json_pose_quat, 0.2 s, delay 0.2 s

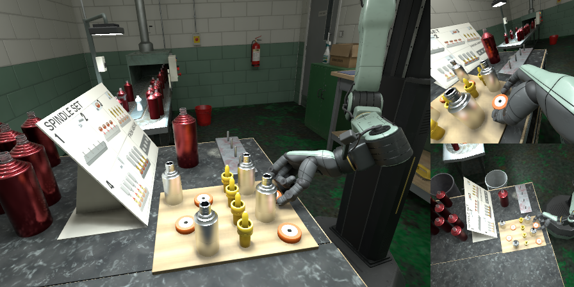R 574 263 28, 76 8 -65, 8 -100 -2, 30, tips 19 22 149, 20 90 150, 8 52 89, -14 49 79. Base. Camera 849 704 391, -25 -88 -41, -96 29 -4
{"arm": {"position": [0.574, 0.263, 0.028], "rotation": [0.026, -0.906, -0.035, -0.420], "gripper": 0.030, "thumb": [0.019, 0.022, 0.149], "index": [0.020, 0.090, 0.150], "middle": [0.008, 0.052, 0.089], "ring": [-0.014, 0.049, 0.079]}, "base": [0.000, 0.000, 0.000]}

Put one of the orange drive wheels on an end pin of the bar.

{"arm": {"position": [0.576, 0.263, 0.027], "rotation": [0.027, -0.906, -0.035, -0.420], "gripper": 0.011, "thumb": [0.020, 0.032, 0.148], "index": [0.021, 0.078, 0.149], "middle": [0.008, 0.052, 0.088], "ring": [-0.014, 0.048, 0.078]}}
